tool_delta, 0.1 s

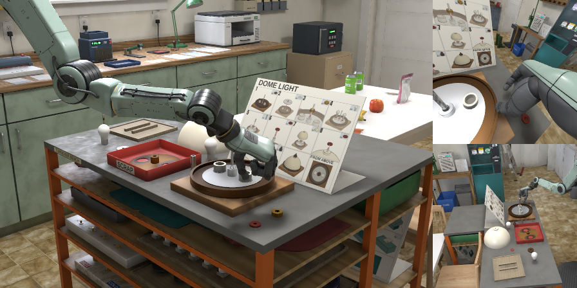R 103 509 1272, 4 94 35, 100 0 -10, 22, tips 20 27 148, 20 86 150, 8 52 89, -14 49 80. Base. Camera 606, 0 31 95, 100 1 0

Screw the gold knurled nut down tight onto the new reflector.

R479510502494499517499t500500500i500499500m500500500r500500499 B500500500
